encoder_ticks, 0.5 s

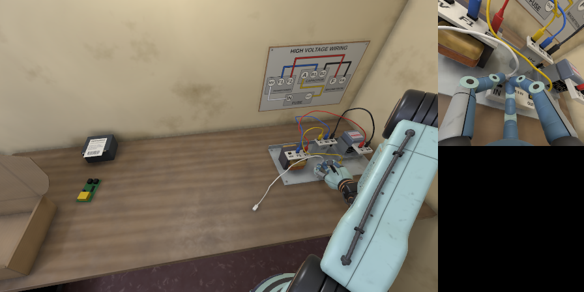R joints 76 55 119 133 69 -88, 250 -515 70, 78 -49 -39, -49 -87 10, 4, tips 0 -20 144, 3 3 146, -6 2 147. Torso joints 289. Base. Head -33 45. Camera 39 166 742, 59 -39 -71, -55 -83 0
2917,2678,3397,3559,2834,1049,4,0,-20,144,3,3,146,-6,2,147,289,0,0,2048,1667,2562

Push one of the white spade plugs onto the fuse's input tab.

2898,2692,3401,3614,2838,1032,52,0,15,120,-38,-22,93,38,-22,91,288,0,0,2048,1668,2562
